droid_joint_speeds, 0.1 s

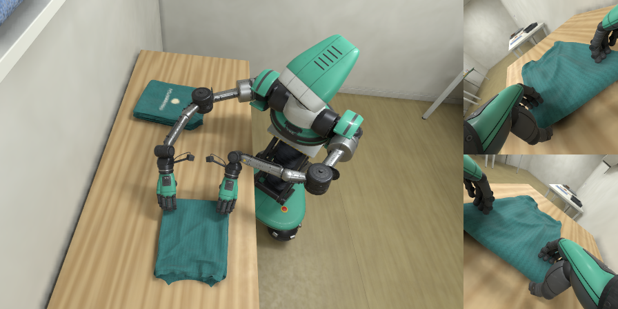R joints 94 43 -80 62 107 -53 -31, 702 -219 32, 1 12 -99, 74 66 9, 54, tips 15 12 124, 21 81 125, 4 82 125, -13 82 121, -28 84 109. L joints 104 6 -98 85 49 -93 112, 589 -58 35, 14 -3 -99, -86 -50 -11, 54, tips 15 -12 124, 21 -81 125, 4 -82 125, -12 -82 122, -28 -84 109. Torso joints 155. Base. Camera 1102 234 1134, -54 -30 -79, -59 80 11

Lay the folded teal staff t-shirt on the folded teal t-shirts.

[-0.08, -0.04, 0.02, -0.05, 0.00, 0.05, -0.05, 0.44, 0.000, 0.000, 0.000, 0.000, 0.000, 0.000, 0.000, 0.000, 0.000, 0.000, 0.000, 0.000, 0.000, 0.000, 0.000, -0.07, -0.03, -0.04, -0.06, -0.06, 0.06, 0.02, 0.43, 0.000, 0.000, 0.000, 0.000, 0.000, 0.000, 0.000, 0.000, 0.000, 0.000, 0.000, 0.000, 0.000, 0.000, 0.000, 0.000, 0.000, 0.000, 0.00]
